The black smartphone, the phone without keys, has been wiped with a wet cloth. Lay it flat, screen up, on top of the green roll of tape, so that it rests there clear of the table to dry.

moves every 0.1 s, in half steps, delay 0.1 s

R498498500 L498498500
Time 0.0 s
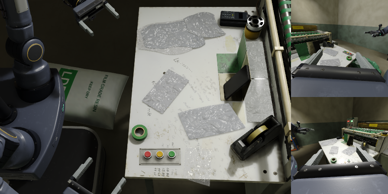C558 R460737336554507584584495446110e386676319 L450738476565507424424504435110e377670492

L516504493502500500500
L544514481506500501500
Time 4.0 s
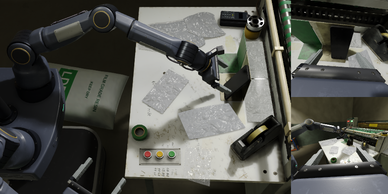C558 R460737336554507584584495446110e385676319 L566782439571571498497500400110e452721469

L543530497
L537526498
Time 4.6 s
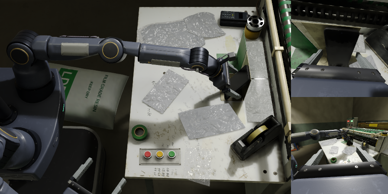C558 R461737336554507584584495446110e385676319 L576789439571571498497500400110e457745452

L497498504498500498460
L497496504500500498460
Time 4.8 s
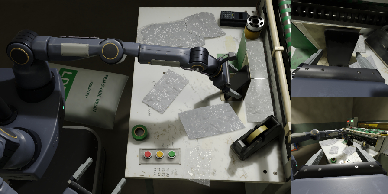C558 R460737336554507584584495446110e385676319 L576789439571570498497500400110e457746451

L495496503500500500460
hold
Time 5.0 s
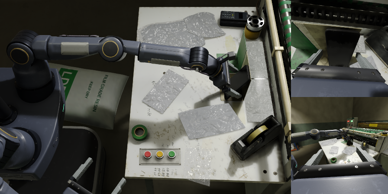C558 R460737336554507584584495446110e385676319 L576789439571570498497500400103e457745453

L496498501500500500465
hold
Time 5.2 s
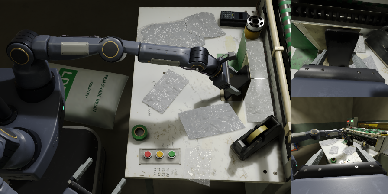C558 R460737336554507584584495446110e385676319 L576789439571570498497500400075e457745453

hold
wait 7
L484484499496500499500
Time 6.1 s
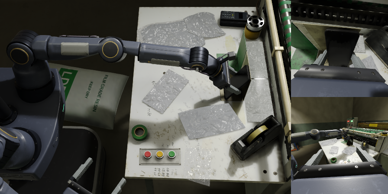C558 R461737336554507584584495446110e385676319 L576789439571570498497500400074e457745453

L470474497492500501500e493414572
L458466499486498502500
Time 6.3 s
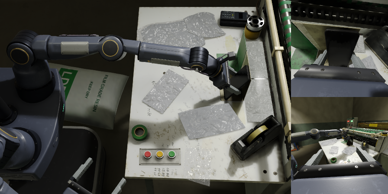C558 R461737336554507584584495446110e385676319 L575788438571570497497499400074e457741456

L449468489475498506500
L442468482466496510500
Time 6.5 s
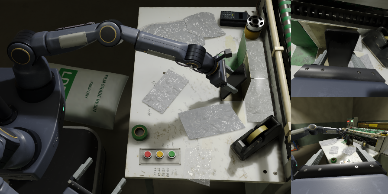C558 R461737336554507584584495446110e385676319 L571785438571570494498494400074e455731464

L437474479463496514500
L437478475465496516500
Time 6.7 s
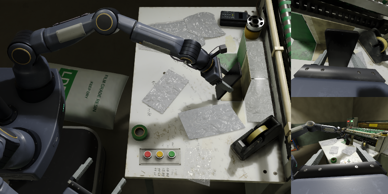C558 R460737336554507584584495446110e385676319 L566782436568572487500482402074e453724471

L436482472464496518500
L436486469466496520500
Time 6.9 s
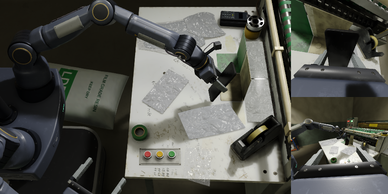C558 R460737336554507584584495446110e385676319 L559780433565573478503470405074e450719476

L435490468470496523500
L435492468471494525500
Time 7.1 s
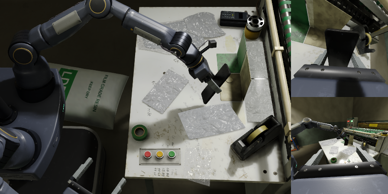C558 R460737336554507584584495446110e385676319 L552779430560575470507458409074e448717481

L435492468473492528500
L433494468476492530500
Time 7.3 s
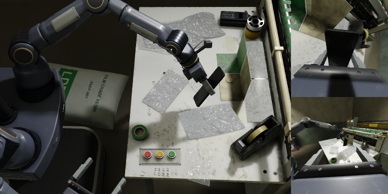C558 R461737336554507584584495446110e385676319 L545778427553576464513450414074e446715484

L431498466478492531500
L429498465480492533500
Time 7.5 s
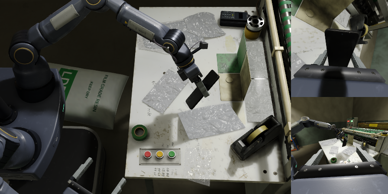C558 R461737336554507584584495446110e385676319 L538778423546578458522445420074e445713486

L429500465484492534500e496500510
L429500467488490536500e499504508
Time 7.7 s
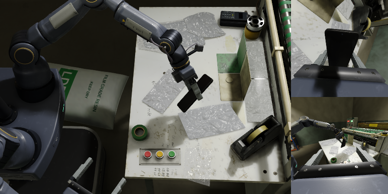C558 R461737336554507584584495446110e385676319 L531778420538580454531442425074e444712488

L427504467489488537500e501506506
L425504464493488537500e500500498
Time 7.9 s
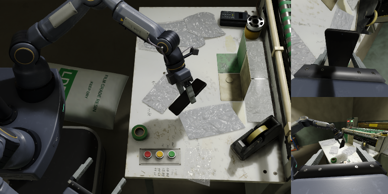C558 R461737336554507584584495446110e385676319 L524778416529582451541443429074e443712489

L425506464498488536500e502496490
L425506464500486535500e504500490
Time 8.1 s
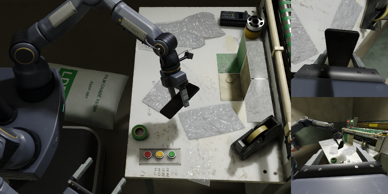C558 R461737336554507584584495446110e385676319 L516779412520584450552448433074e443712489

L425510466504484535500e504498487
L423512466506484536500
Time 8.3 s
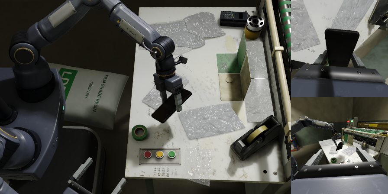C558 R461737336554507584584495446110e385676319 L508780408512586451562455435074e444712488

L423516466511484532500
R498500502 L424520468513482531500
